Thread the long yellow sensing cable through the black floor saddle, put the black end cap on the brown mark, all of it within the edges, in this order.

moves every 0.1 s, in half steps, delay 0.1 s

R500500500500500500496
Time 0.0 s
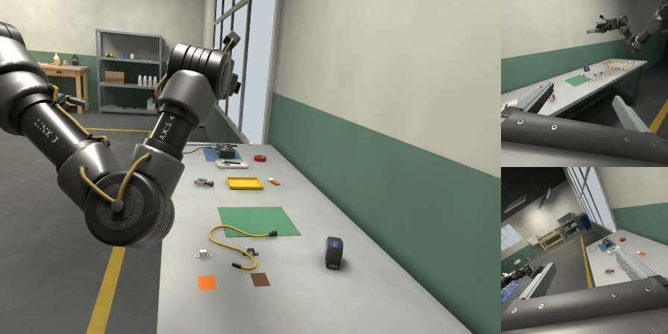C517 R476509464486507599596526512110e463551362 L355551542590507458458535416110e236533535

R506514501
R518536504500502498487
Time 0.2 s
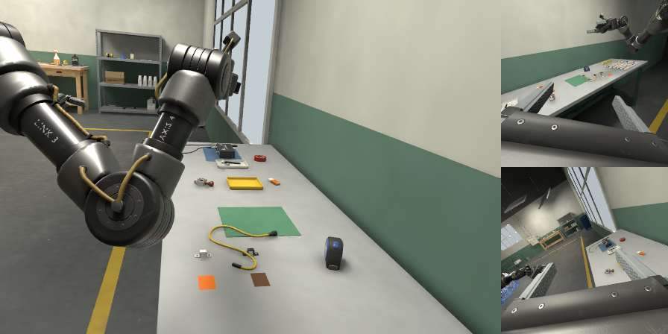C517 R476509464486507599596526512110e463551362 L355551542590507458458535416110e236533535

R532564505498508500500
R544590504496514502491
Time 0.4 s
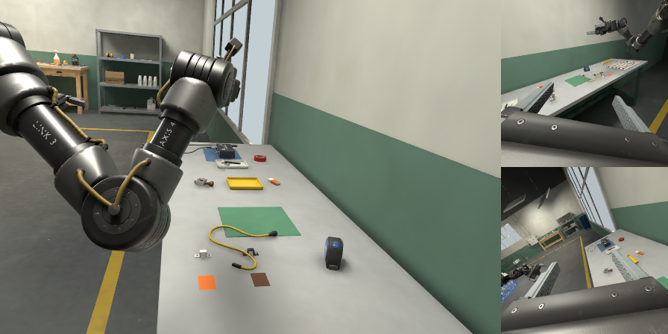C517 R478514464487507599596525511097e462553362 L355551542590507458458535416110e236533535

R548604499491518505500
R551608493489524509491
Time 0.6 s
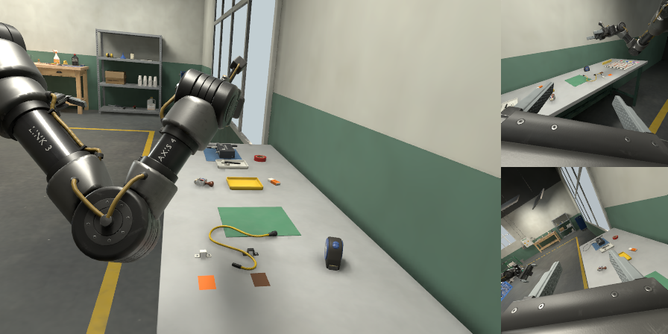C517 R483524465492509599596526506088e459557362 L355551542590507458458535416110e236533535

R552606487485528513500
R548598485483530514493
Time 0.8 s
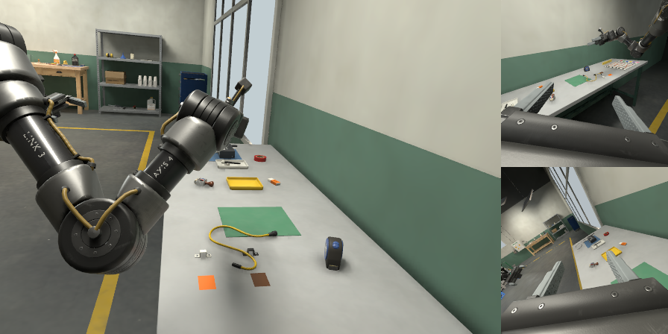C517 R488535464500513599595530496079e454561360 L355551542590507458458535416110e236533535

R542588480480532516500
R536582477480532518494
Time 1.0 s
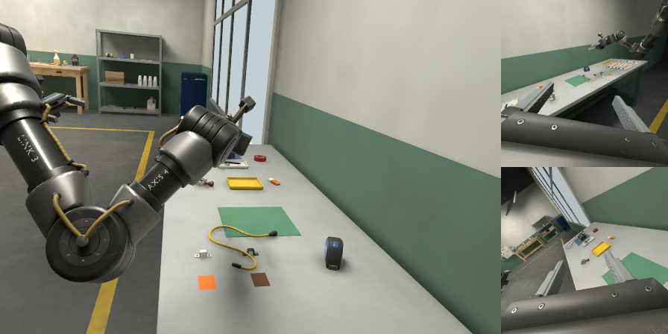C517 R493544462510519598593534484072e451564359 L355551542590507458458535416110e236533535

R533572475480530518500
R531568475480530518494
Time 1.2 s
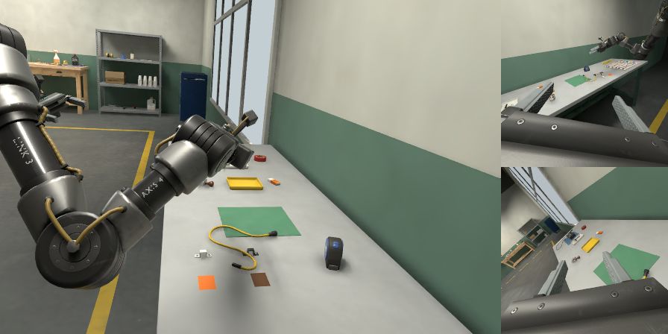C517 R497553460519527595588538472066e448566358 L355551542590507458458535416110e236533535

R527562474480530518500e492504495
R523560474480530520494e496500498
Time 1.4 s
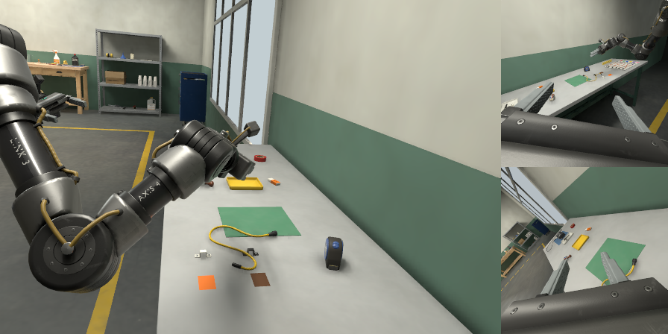C517 R500559457526535590582542460060e446567356 L355551542590507458458535416110e236533535

R521556474478530520500e504494496
R519552472478528520495
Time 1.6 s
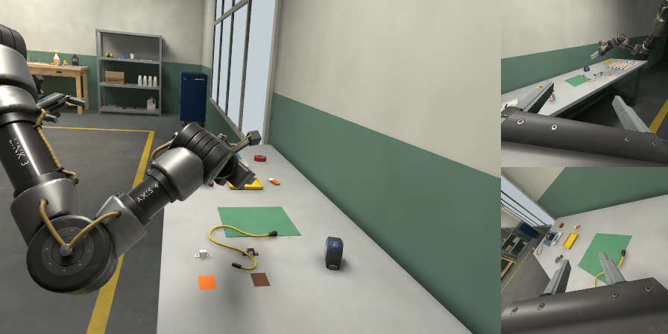C517 R502565455533543584574544449054e446567356 L355551542590507458458535416110e236533535

R517550472478528520500
R517548472480528520495
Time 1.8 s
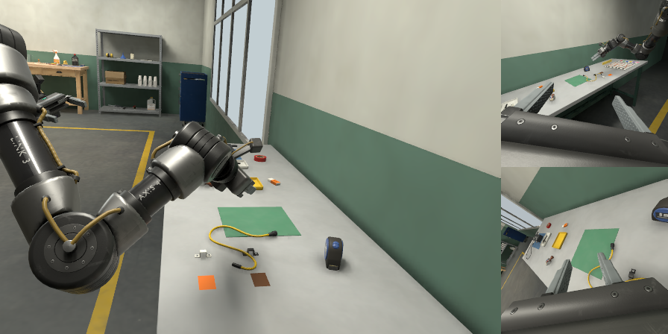C517 R504571452537552577565545439049e447566356 L355551542590507458458535416110e236533535

R515548473480528520500
R513546471478528520495
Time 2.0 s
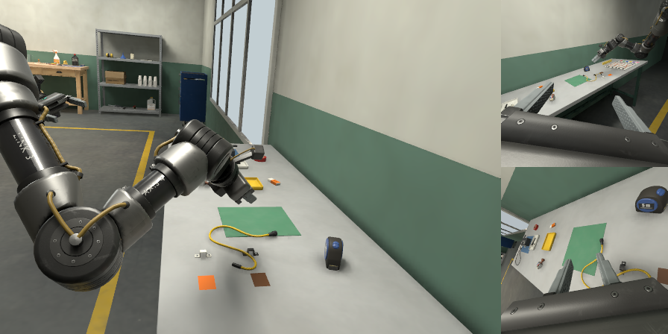C517 R506576449541559569555544430044e448564355 L355551542590507458458535416110e236533535

R511544471478528520500e544440486
R509544471478528520496e552424483
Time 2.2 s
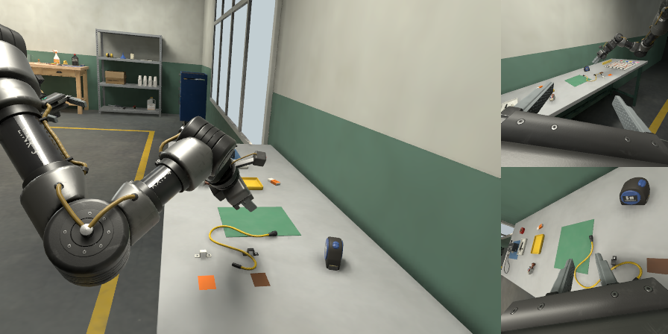C517 R507580446543567561545542421039e451561355 L355551542590507458458535416110e236533535

R507544473478526520500e557416492
R505542472478526522500e560414504
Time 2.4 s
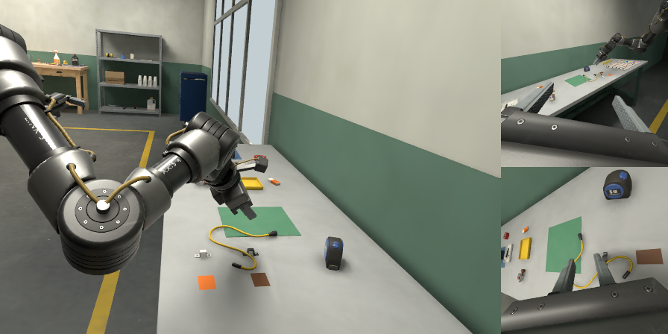C517 R508585443543575551534539414035e456553353 L355551542590507458458535416110e236533535

R505540472478526522500e561410516
R503540472478526522500e560408526
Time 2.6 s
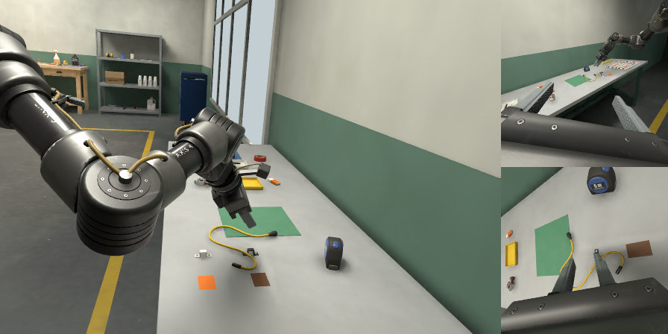C517 R508589440541581541523534409035e462545353 L355551542590507458458535416110e236533535

R503540474478526520500e559406538
R501538474478526520497e556408548
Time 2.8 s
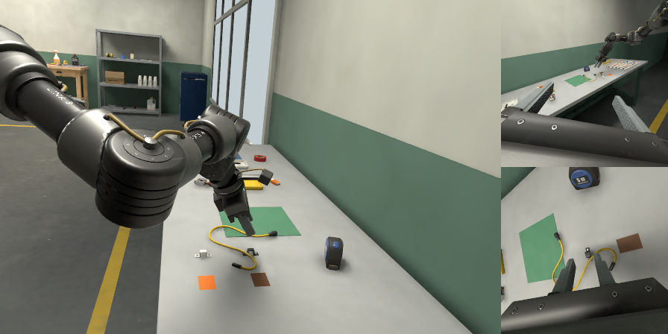C517 R508593439539586534515530406035e468536356 L355551542590507458458535416110e236533535

R501536472478526520500e541446554
R501534472478526520500e527488557
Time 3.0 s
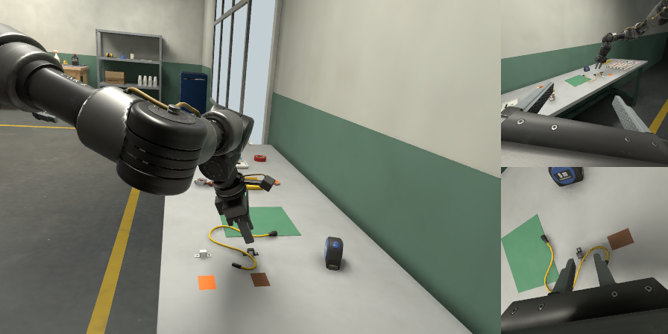C517 R509598435535591520502521402035e474527360 L355551542590507458458535416110e236533535

R500534476478524520500e517516556
R498532480480522518500e513522554
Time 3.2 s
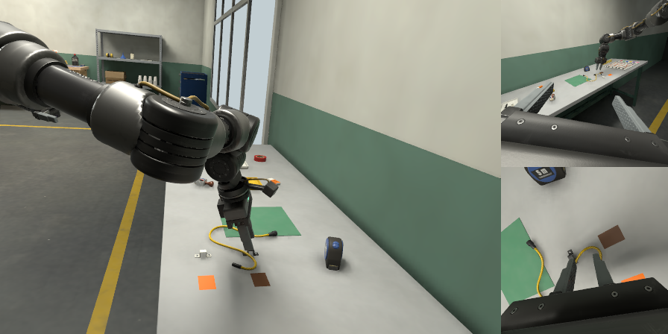C517 R509601432530595510491514401032e477525366 L355551542590507458458535416110e236533535

R496526483483518514500e510516543
R495518489487512511500e509502531
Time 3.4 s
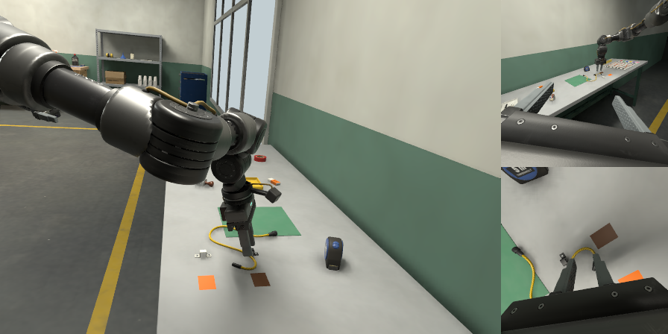C517 R509604430525597502483506402032e478527371 L355551542590507458458535416110e236533535

R499510492491508507500e508492521
Re507490515
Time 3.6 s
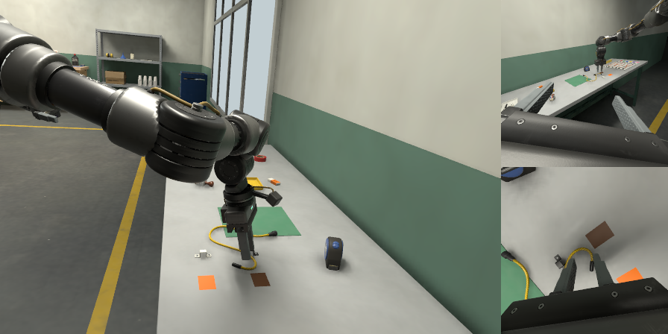C517 R509606429521598497479502402032e479527374 L355551542590507458458535416110e236533535

R500502498498502502500
hold
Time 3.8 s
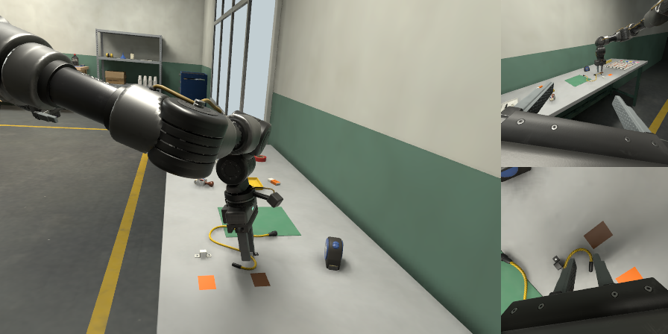C517 R509606429520598496478500402032e480526376 L355551542590507458458535416110e236533535

hold
hold
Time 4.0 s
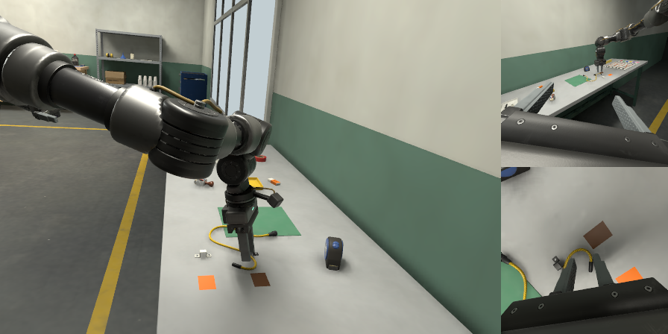C517 R509606429520598495478500402032e480527376 L355551542590507458458535416110e236533535

R498502498500500500495
R496506496500502500500
R494508495500504500500e502492498
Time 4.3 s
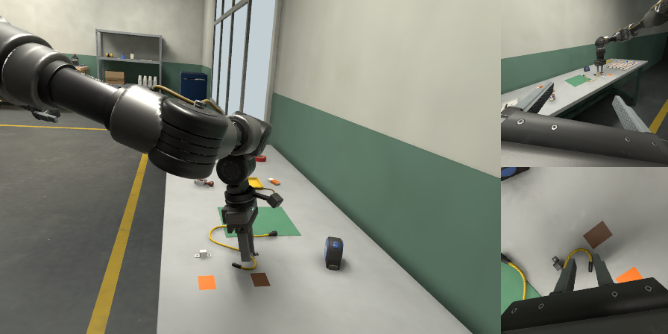C517 R508607429520598495478500402029e480527376 L355551542590507458458535416110e236533535

R494510495500504498500
R494508497500504498500
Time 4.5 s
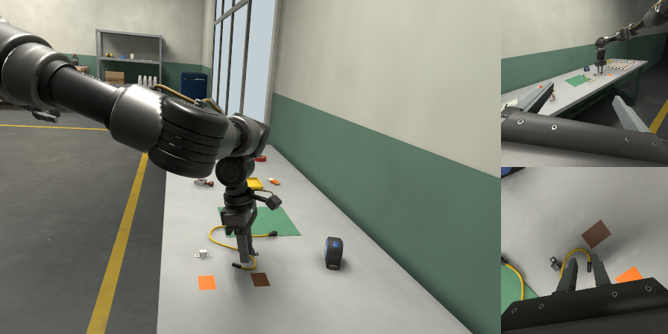C517 R508608428520598495476500403027e480526376 L355551542590507458458535416110e236533535

R492510495500504500500
R494510495500504500500
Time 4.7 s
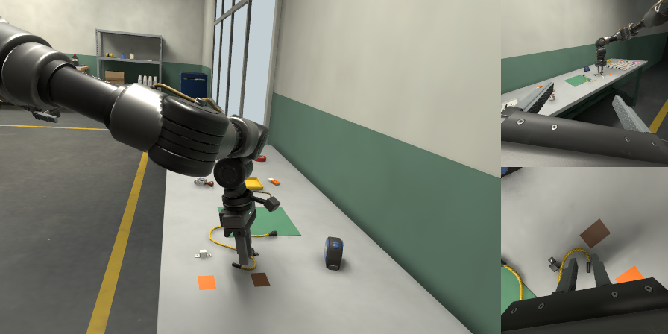C517 R507609428521598495475500403027e480526376 L355551542590507458458535416110e236533535

R494512495500504500500e502492500
R494510497500504500500e502494502
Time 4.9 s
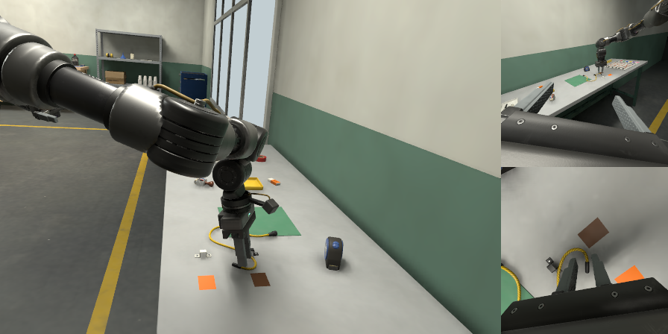C517 R507610427520598494474500404027e480526376 L355551542590507458458535416110e236533535

R496508496500504500500e500496498
R496510498502504500497e500500500
